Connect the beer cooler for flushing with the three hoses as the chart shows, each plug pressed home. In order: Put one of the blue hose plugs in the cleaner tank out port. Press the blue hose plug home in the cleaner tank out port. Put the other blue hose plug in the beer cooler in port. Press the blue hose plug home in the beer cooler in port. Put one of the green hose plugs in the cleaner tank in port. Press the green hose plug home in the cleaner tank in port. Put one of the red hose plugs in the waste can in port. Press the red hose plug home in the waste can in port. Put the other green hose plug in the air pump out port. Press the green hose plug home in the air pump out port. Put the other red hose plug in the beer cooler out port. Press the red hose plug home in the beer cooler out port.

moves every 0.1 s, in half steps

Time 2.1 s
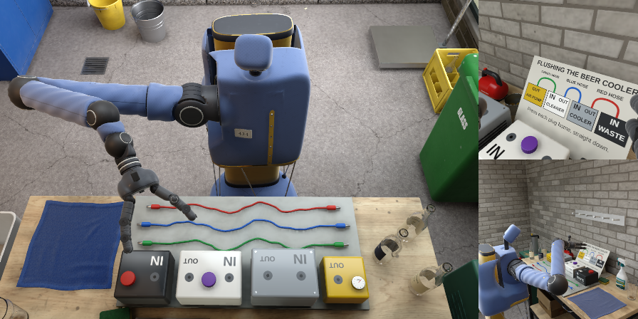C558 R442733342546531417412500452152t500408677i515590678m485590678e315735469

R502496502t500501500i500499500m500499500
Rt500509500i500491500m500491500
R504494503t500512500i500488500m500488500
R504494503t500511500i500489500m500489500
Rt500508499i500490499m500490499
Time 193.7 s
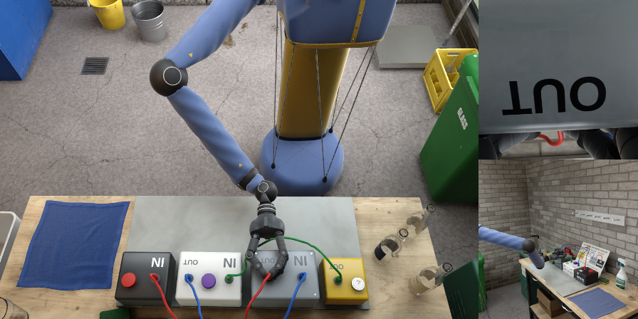C558 R516778327499499400599488499007t500484675i515516678m485512678e442710461

Rt500493501i500506500m500510500
R504492501502500500500t500492502i500506501m500510501
R502492502514500502500
R501490504529498504500t500498500m500502500e460444520
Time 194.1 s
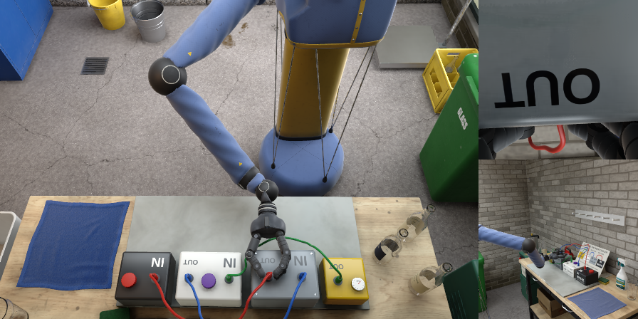C558 R516777326499503400599489498023t500476677i515521678m485522678e440708461

R501488504535498507500i500501500e457432523
R501488504536498509500t500501500i500499500m500499500
R503488504536496511500
R503488504536496511500i500499500
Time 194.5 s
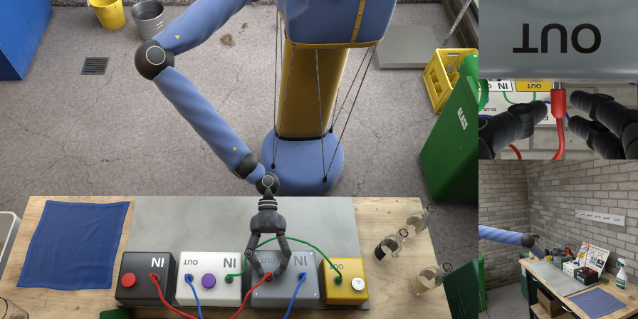C558 R516776327499528404600496498023t500477677i515521678m485522678e432696466

R500488502536494513500
R500490502536492513500e497460496
R498488500537492515500
R500490500537492515500
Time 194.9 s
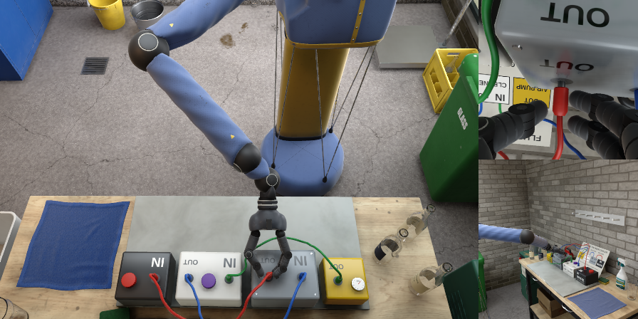C558 R516775327500550413600505503022t500477677i515521678m485522678e431687466

R502492502537490515500
R502490500535488515500
R500490500535486515500
R500490498535486515500
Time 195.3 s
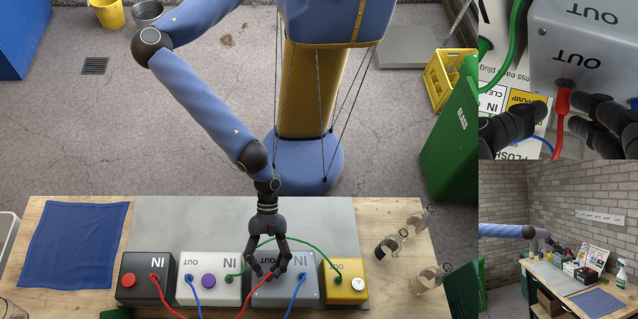C558 R515774327500570428598514514022t500477677i515521678m485522678e436680461

R502492498533486515500e546464455
R504492497533484515500e552464454
R504492497532482513500e552468458
R502494498530480512500
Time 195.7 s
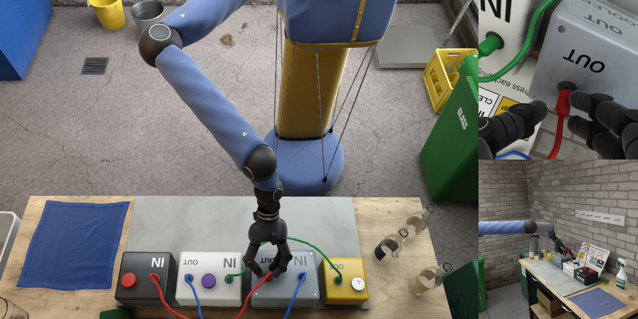C558 R515773327500584446594519530022t500477677i515521678m485522678e445672453

R500494500520486509500
R502494502509496505500
hold
R504496501500500500500
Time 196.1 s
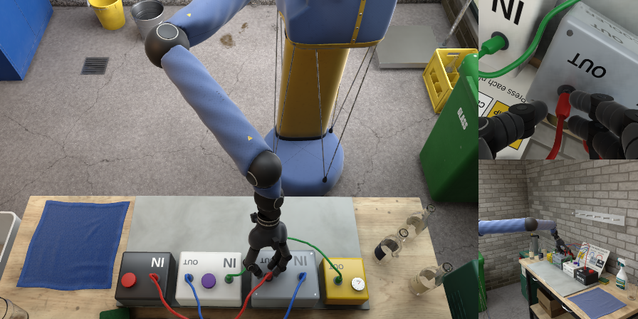C558 R514773327500589454591519537022t500477677i515521678m485522678e449669449

Rt500503500i500497500m500498500
Rt500505500i500495500m500495500
Rt500505500i500494500
Rt500505500i500494500m500495500
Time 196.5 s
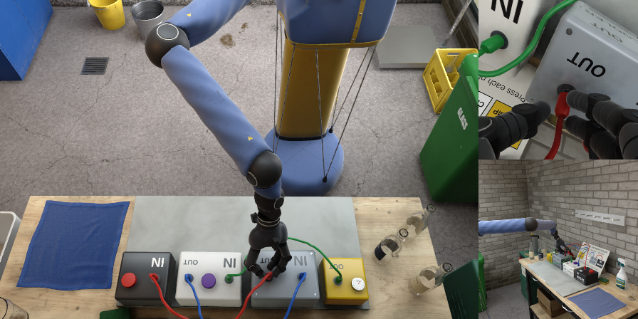C558 R515773326500589454591519537014t500481677i515517678m485518678e449669449

Rt500505500i500494500m500495500
Rt500505500i500494500m500495500
Rt500505500i500494500m500499500
Rt500505500i500494500m500501500
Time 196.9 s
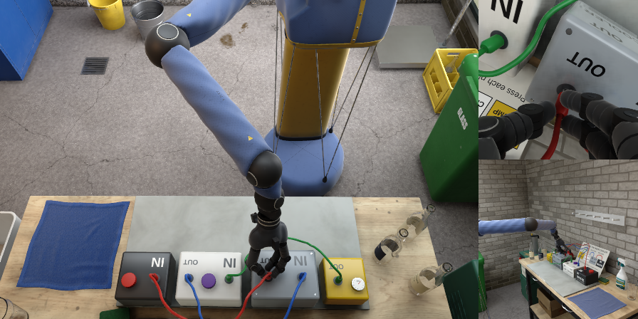C558 R515773326500589454591519537003t500487677i515510678m485514678e449669449

Rt500505500
R503502504t500504498i500497498m500494498
R503508504
R503514504t500504498i500497498m500490498
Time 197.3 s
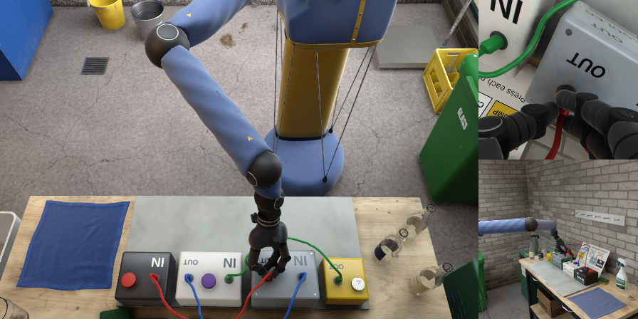C558 R515773327500589454591519537000t500489676i515506677m485515678e449670449

R502518502t500505498m500493498
R500522502m500494499
R500528502i500499500
R500534502
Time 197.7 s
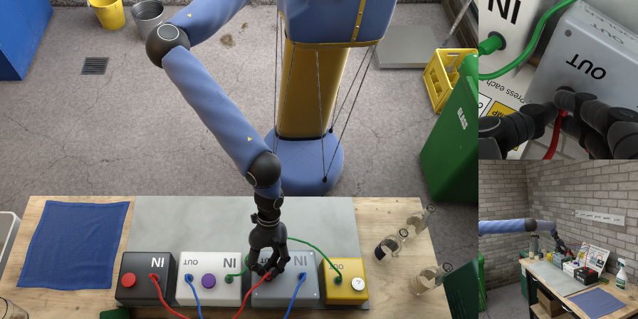C558 R515774326500588453591519537000t500488676i515504676m485513678e449671449

R500538502
R500538502
hold
hold
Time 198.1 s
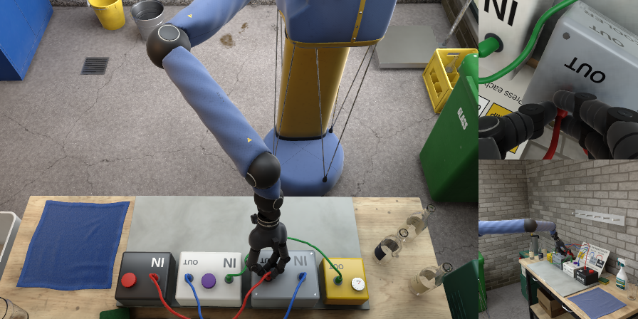C558 R515776327500588453591519537000t500487676i515504676m485513677e449672449

hold
hold
hold
hold
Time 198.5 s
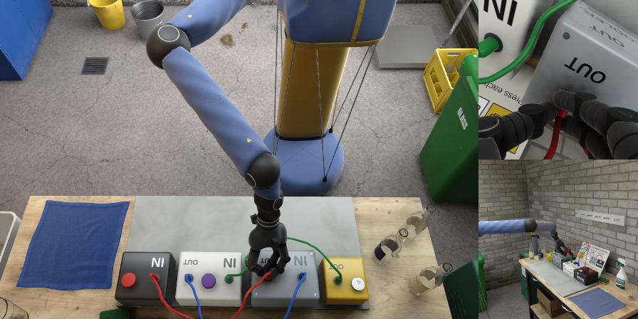C558 R515776327500588453591519537000t500487676i515504676m485513677e449672449

R500514502
R500500502t500504499i500503501m500498500
R500494500t500495500i500512502m500504501
R502490502t500488500i500519501m500510500
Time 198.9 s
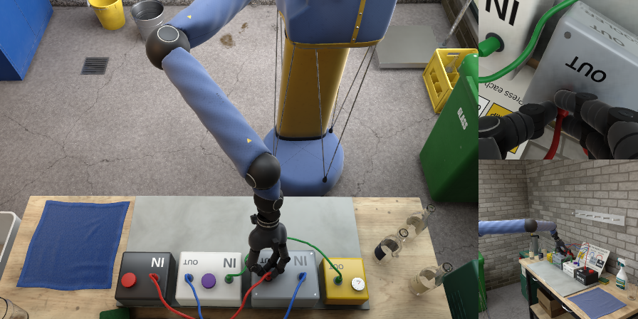C558 R514775326500589454591519537001t500487676i515507677m485515678e449671449

R503488508t500486500i500518501m500510500
R504488514i500516501m500509500
R504488524t500496500i500507500m500504500e494496503
R503490532t500497500i500504500m500503500e487496510
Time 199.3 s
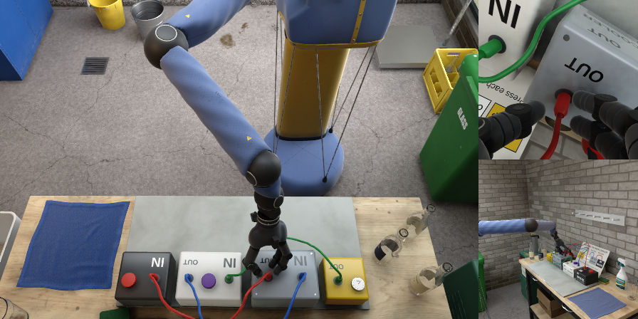C558 R515774329500589454591519537029t500474676i515525678m485525678e448670450

R502486542t500489500i500510500m500510500e482496513
R504482552t500485500i500515500m500515500e475496520
R504470566500502498500t500487500e466488529
R504462582498504498500
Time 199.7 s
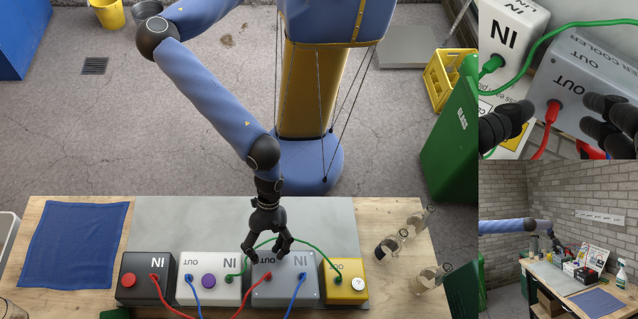C558 R515770339500589454591519537055t500461677i515538678m485537678e441667456

R503454590491510495500
R502450595486518490500
R502450595486520488500e441496563
R504448592484520486500e446494560
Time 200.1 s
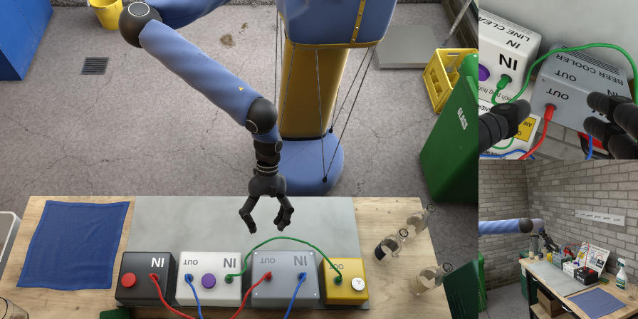C558 R515760359500584446596516525060t500458677i515541678m485540678e429665468

R505448590484520486500e450494560
R505448590484518486500
R505446586486518486500
R502448583486518486500
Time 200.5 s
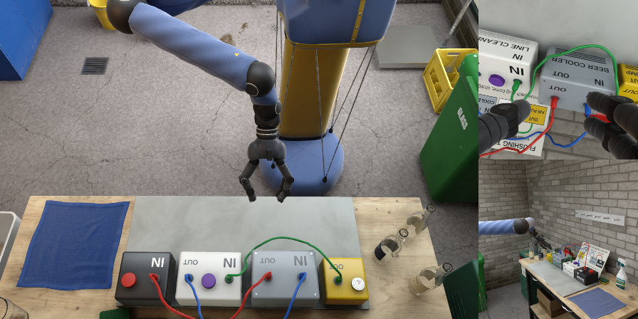C558 R515748378500576435599508509060t500458677i515541678m485540678e419664481

R503454572486514488500
R505462560491510491500
R505470546495508495500e485490524
R505478534497504496500e489490520
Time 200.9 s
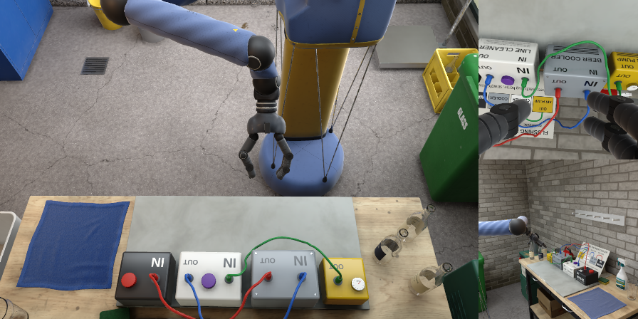C558 R515740391500571429600501500060t500458677i515541678m485540678e414662487

R505486518
R501494508
hold
hold
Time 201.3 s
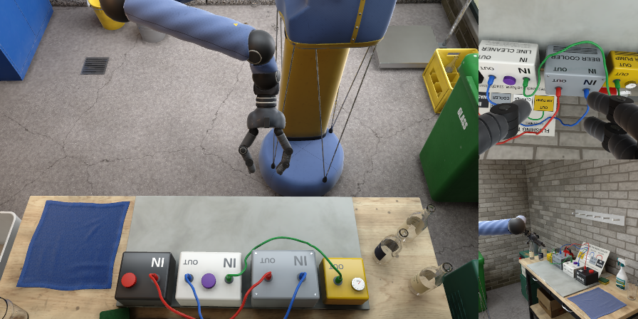C558 R515739394500570429600500499060t500458677i515541678m485540678e414661489

hold
hold
hold
hold
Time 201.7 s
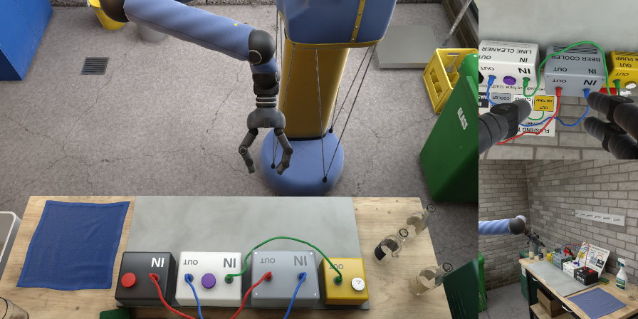C558 R515739394500571429600500499060t500458677i515541678m485540678e414661489

hold
hold
hold
hold
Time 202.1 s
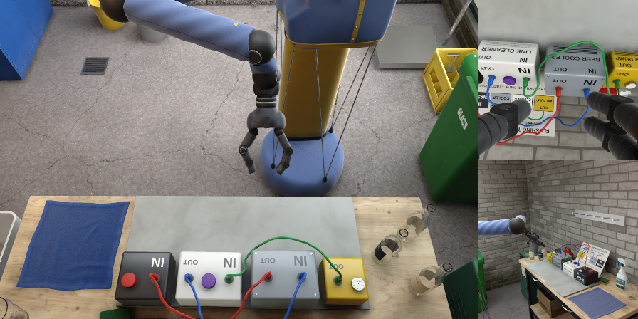C558 R515739393500571429600500499060t500458677i515541678m485540678e414661489

done
